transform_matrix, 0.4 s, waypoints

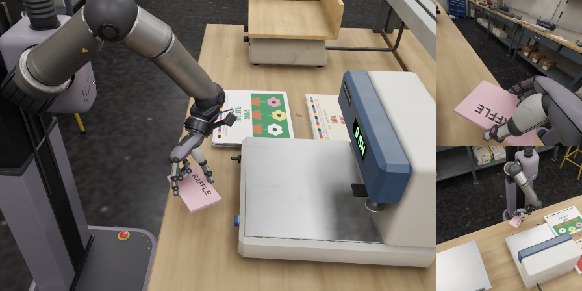R 414 -249 65, 27 -47 -84, -85 -53 2, 49, tips 12 -3 105, 13 79 106, 5 38 53, -9 36 48. Camera 508 -892 683, -5 79 -62, 100 6 0
matrix: 0.454 -0.848 0.275 0.414 -0.708 -0.530 -0.467 -0.249 0.542 0.018 -0.840 0.065; gripper: 0.049; thumb: 0.012 -0.003 0.105; index: 0.013 0.079 0.106; middle: 0.005 0.038 0.053; ring: -0.009 0.036 0.048

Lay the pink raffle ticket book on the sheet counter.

matrix: 0.545 -0.769 0.335 0.468 -0.640 -0.639 -0.426 -0.255 0.542 0.018 -0.840 0.098; gripper: 0.034; thumb: 0.014 0.008 0.107; index: 0.014 0.069 0.107; middle: 0.005 0.038 0.052; ring: -0.009 0.036 0.047
